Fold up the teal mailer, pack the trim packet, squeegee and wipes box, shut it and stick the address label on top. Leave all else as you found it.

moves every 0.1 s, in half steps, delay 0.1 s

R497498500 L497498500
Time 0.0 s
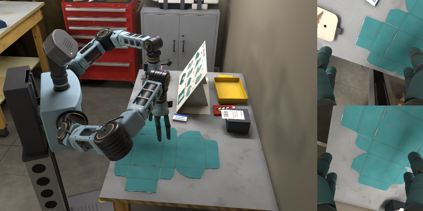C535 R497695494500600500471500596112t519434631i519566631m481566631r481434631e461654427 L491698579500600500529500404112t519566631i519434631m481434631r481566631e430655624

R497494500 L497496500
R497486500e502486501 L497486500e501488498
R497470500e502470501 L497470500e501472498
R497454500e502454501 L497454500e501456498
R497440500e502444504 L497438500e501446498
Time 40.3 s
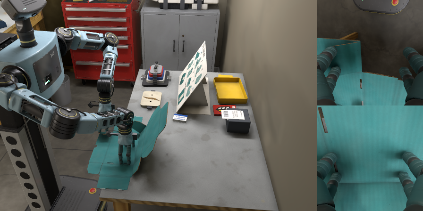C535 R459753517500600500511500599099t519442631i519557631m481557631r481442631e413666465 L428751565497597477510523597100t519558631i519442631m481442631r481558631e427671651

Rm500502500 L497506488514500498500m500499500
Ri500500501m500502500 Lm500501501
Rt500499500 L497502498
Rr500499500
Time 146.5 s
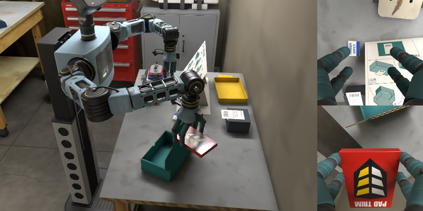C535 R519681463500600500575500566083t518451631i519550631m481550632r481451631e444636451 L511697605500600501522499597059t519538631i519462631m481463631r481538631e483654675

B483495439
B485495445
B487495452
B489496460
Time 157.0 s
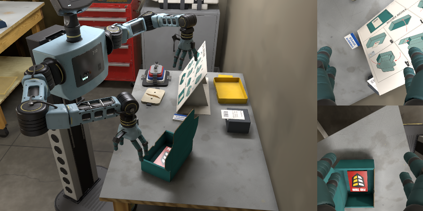C535 R469707473500600500414500551103t518441631i519559631m481559632r481441631e398644445 L532682613500600500569500572112t519566631i519434631m481434631r481566631e482647667

B490508494
B485511492
B481515490
B477518488
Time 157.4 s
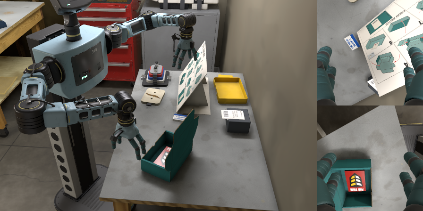C535 R466707476500600500415500552103t518441631i519559631m481559632r481441631e394644449 L531682614500600500570500571112t519566631i519434631m481434631r481566631e482647671

B474521485
B470524483
B466527481
B462530479
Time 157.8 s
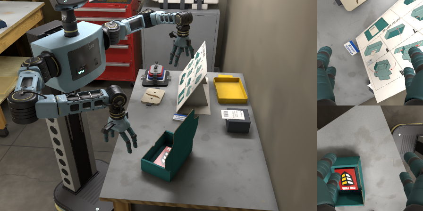C535 R456707486500600500417500556103t518441631i519559631m481559632r481441631e384644462 L527682622500600500573500568112t519566631i519434631m481434631r481566631e481647680

B459533478
B456535476
B454537474
B451540473
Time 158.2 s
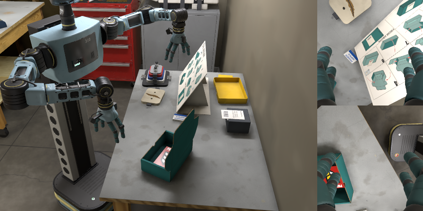C535 R443707503500600500421500561103t518441631i519559631m481559632r481441631e369644484 L522682634500600500577500564112t519566631i519434631m481434631r481566631e480647694

B449542472
B447543470
B446545469
B444546469
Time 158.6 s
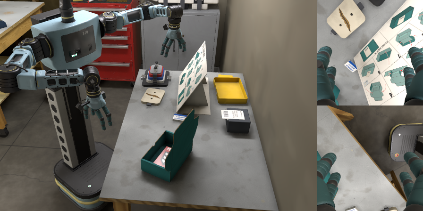C535 R427707525500600500426500567103t518441631i519559631m481559632r481441631e352644512 L517682649500600500582500557112t519566631i519434631m481434631r481566631e480647713

B442547468
B441548468
B441548467
B441548467
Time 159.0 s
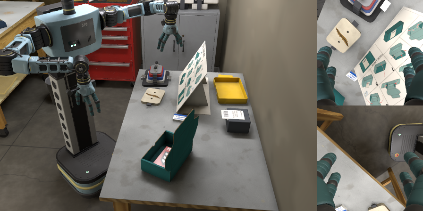C535 R412707552500600500433500574103t518441631i519559631m481559632r481441631e335644546 L513682666500600500587500549112t519566631i519434631m481434631r481566631e482647733

B441548467
B442548468
B443548468
B443547468
